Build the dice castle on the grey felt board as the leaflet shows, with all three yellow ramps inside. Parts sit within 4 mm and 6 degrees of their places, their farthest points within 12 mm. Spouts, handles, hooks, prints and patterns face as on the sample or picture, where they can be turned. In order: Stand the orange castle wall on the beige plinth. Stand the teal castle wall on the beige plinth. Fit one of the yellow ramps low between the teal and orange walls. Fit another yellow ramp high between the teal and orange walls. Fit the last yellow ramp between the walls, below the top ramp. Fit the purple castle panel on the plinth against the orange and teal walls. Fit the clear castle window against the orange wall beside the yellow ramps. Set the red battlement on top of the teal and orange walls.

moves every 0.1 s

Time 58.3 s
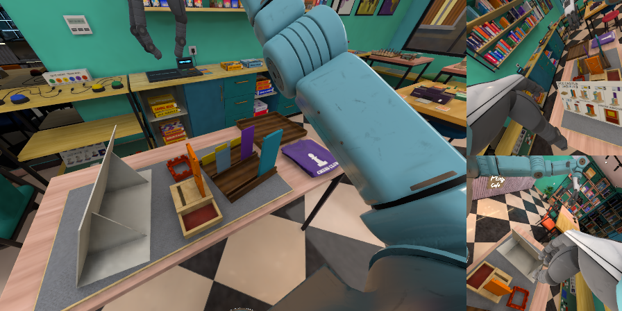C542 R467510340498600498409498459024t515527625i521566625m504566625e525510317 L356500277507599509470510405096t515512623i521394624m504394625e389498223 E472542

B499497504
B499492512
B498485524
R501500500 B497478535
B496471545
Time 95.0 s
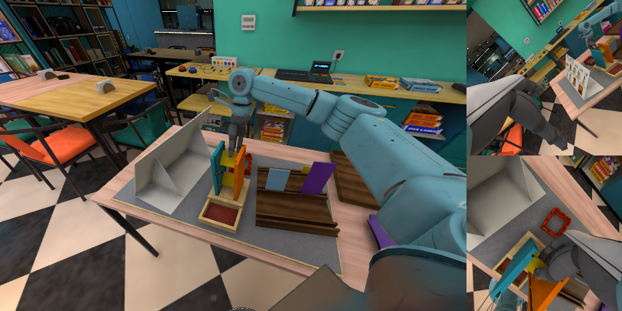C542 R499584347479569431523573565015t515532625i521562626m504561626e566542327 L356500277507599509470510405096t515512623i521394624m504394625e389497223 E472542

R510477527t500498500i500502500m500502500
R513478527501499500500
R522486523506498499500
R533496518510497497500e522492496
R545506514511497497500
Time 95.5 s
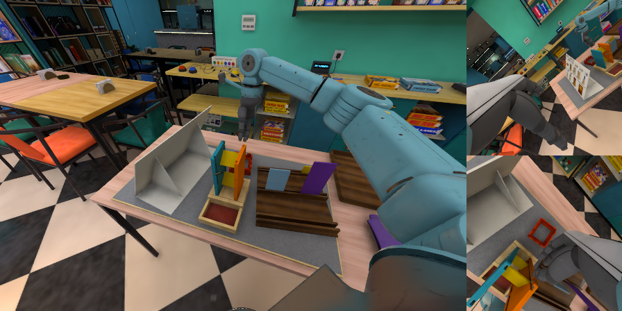C542 R509576359482574435522567571019t515530625i521564626m504563626e568537327 L356500277507599509470510405096t515512623i521394624m504394625e389497223 E472542

R552513511511497497500
R554518508510497497500
R554519506510497498500
R554520504509497498500
R554521502509497498500
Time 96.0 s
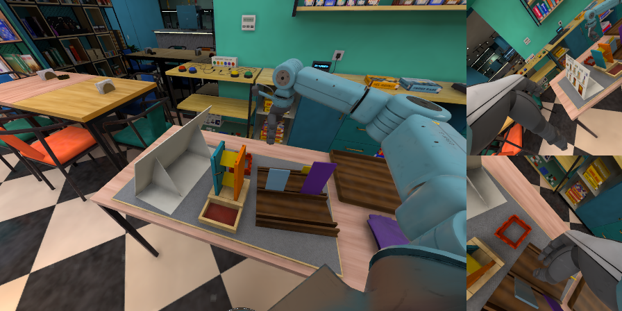C542 R537585364488585449521552583019t515530625i521564626m504563626e591540318 L356500277507599509470510405096t515512623i521394624m504394625e389498223 E472542

R553522501509497498500
R552523500509497498500
R552524499509498499500
R552525498509498499500
R551527497510497498500
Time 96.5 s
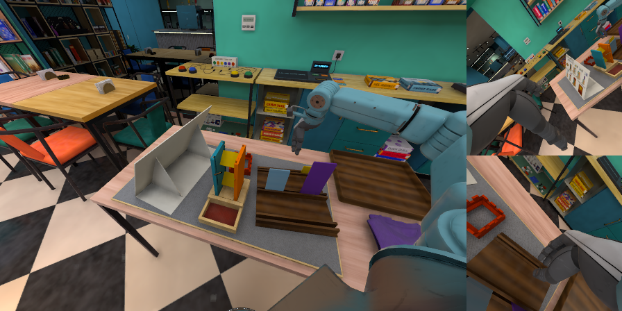C542 R564597364493593463518538591019t515530625i521564626m504563626e610541303 L356500277507599509470510405096t515512623i521394624m504394625e389498223 E472542

R548528496510496498500
R540527496510497499500
R532525496509498499500
R520520497
R510515499502499500500
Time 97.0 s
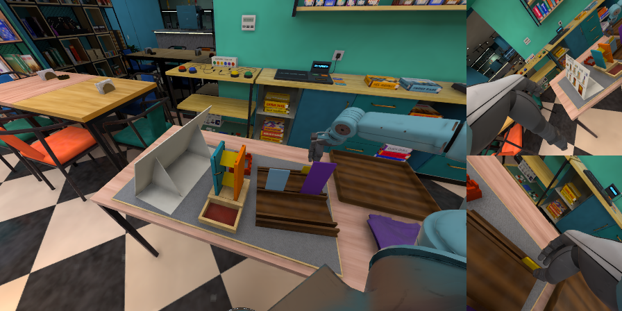C542 R583611363497597477514523596019t515530625i521564626m504563626e619538290 L356500277507599509470510405096t515512623i521394624m504394625e389498223 E472542

R504509500
R501504500
hold
hold
hold
hold
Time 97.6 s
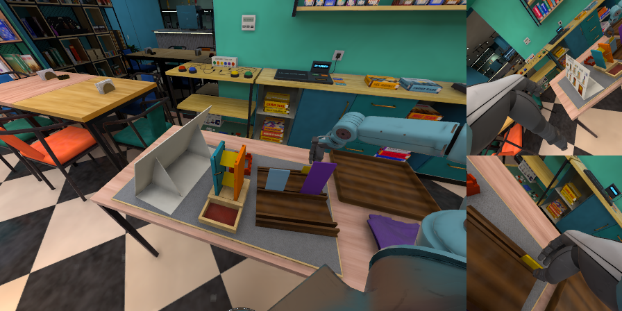C542 R584613363496597478513523596019t515530625i521564626m504563626e619539290 L356500277507599509470510405096t515512623i521394624m504394625e389498222 E472542

R501510502
R501520503501501499500t500505500i500495500m500496500
R501522502t500507500i500493500m500494500
R501516501t500507499i500493499
R500508500t500506499i500492499m500494499
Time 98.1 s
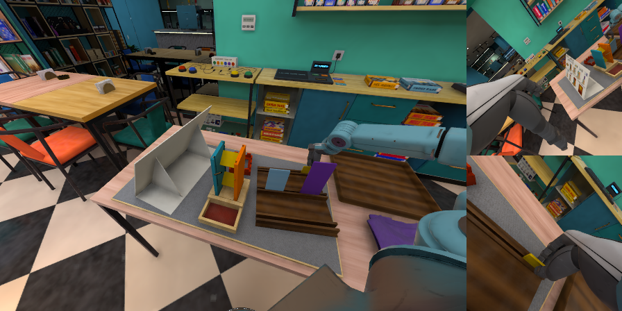C542 R585621364497598478514522597006t515536624i521557626m504558626e618540292 L356500277507599509470510405096t515512623i521394624m504394625e389498223 E472542

Rt500505500i500493500m500494500
Rt500502500i500499500m500494500
Ri500498498m500500499
Rt501506497i499495497m500499498
Rt502511496i499493496m500499498
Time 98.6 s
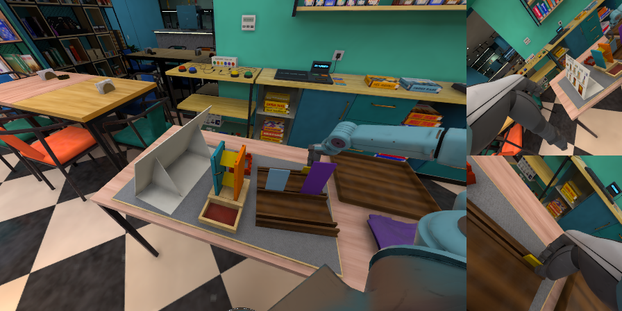C542 R585621364497598479514522597002t515537624i521554626m504555625e618540293 L356500277507599509470510405096t515512623i521394624m504394625e389498222 E472542

R500497500t502511496m500497499
R500492500t501510497i499492497
R500486500
R500483500
R500483500m501496498
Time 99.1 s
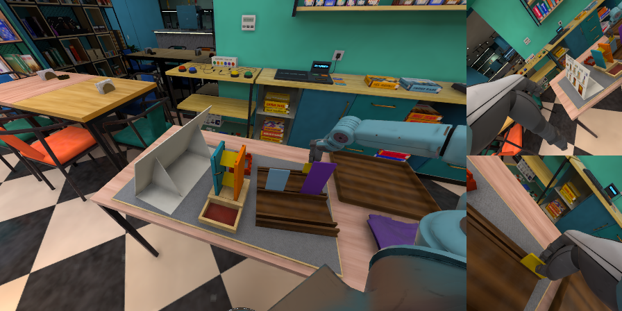C542 R585616364497598479514522597001t515539624i520554625m504555626e619539291 L356500277507599509470510405096t515512623i521394624m504394625e389498223 E472542

R501486500
R500491500
R500496500
hold
hold
hold
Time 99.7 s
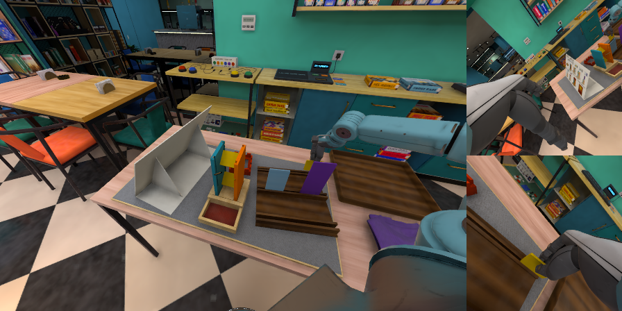C542 R585612364497598479514522597001t515539624i520554625m505555625e619538290 L356500277507599509470510405096t515512623i521394624m504394625e389498223 E472542

R496491498499496500500
R491482496498491500500
R486478494496486500500
R484479492495483500500
R481479491495481500500
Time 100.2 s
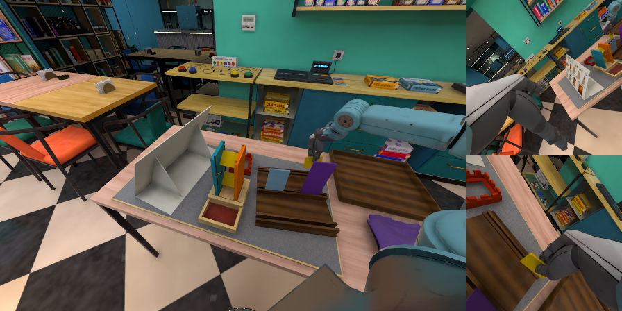C542 R579603361502596473494527596001t515539624i520554625m505555625e619538290 L356500277507599509470510405096t515512623i521394624m504394625e389498222 E472542

R480479490496480500500
R478479488496480499500
R477479487495481499500
R474478486495481498500
R473478485495480498500
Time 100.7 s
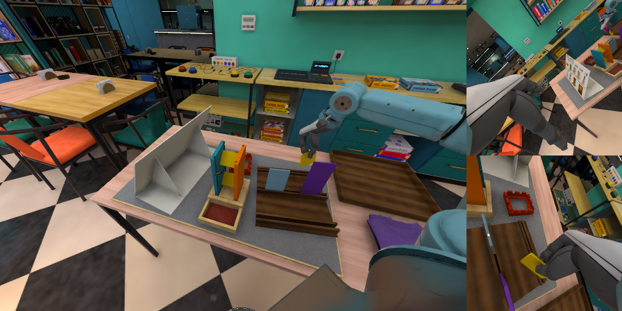C542 R567592354515594469462535586001t515539624i520554625m505555625e618538293 L356500277507599509470510405096t515512623i521394624m504394625e389498223 E472542

R472478484496480498500
R471478484496481498500
R470478482496481497500e488498518
R468479481496481497500
R468479480496481497500
